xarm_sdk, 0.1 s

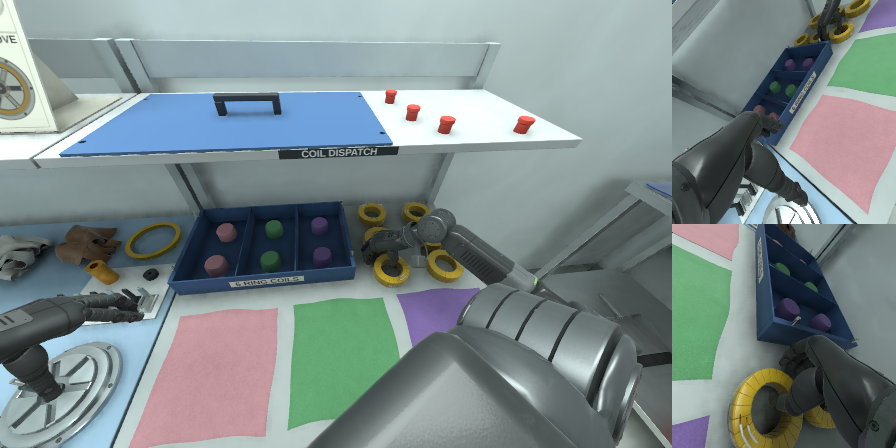R 315 -390 29, 0 0 -100, 85 52 0, 44, tips 15 17 124, 21 76 126, 4 76 125, -12 77 122, -27 79 109. L 369 183 204, 0 0 -100, -53 85 0, 96, tips 15 12 123, 21 -106 124, 4 -106 125, -13 -107 122, -28 -104 102. Base. Head -35 44. Camera 75 -48 591, 57 -42 -71, -58 -82 2
right.set_servo_cartesian([314.6, -389.6, 28.8, 179.8, 0.1, 121.4])
right.set_gripper_position(386)
right.move_thumb(15.1, 17.4, 124.4)
right.move_index(20.9, 76.3, 125.5)
right.move_middle(4.3, 75.8, 125.5)
right.move_ring(-12.3, 76.8, 121.9)
right.move_little(-27.3, 79.1, 109.5)
left.set_servo_cartesian([368.8, 183.1, 204.1, -179.9, 0.0, -148.2])
left.set_gripper_position(850)
left.move_thumb(15.1, 12.0, 123.1)
left.move_index(21.1, -105.6, 124.2)
left.move_middle(4.0, -106.2, 125.3)
left.move_ring(-12.5, -106.9, 121.5)
left.move_little(-28.1, -104.4, 102.2)
base.move(0.0, 0.0, 0.0)
head.move(-35.4, 43.5)

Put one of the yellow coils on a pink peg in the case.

right.set_servo_cartesian([314.5, -389.8, 28.5, 179.8, 0.1, 121.4])
right.set_gripper_position(375)
right.move_thumb(15.2, 19.8, 124.5)
right.move_index(20.9, 73.8, 125.5)
right.move_middle(4.3, 73.4, 125.5)
right.move_ring(-12.4, 73.7, 121.9)
right.move_little(-27.3, 77.0, 109.5)
left.set_servo_cartesian([368.9, 183.1, 204.1, -180.0, -0.1, -148.2])
base.move(0.0, 0.1, 0.0)
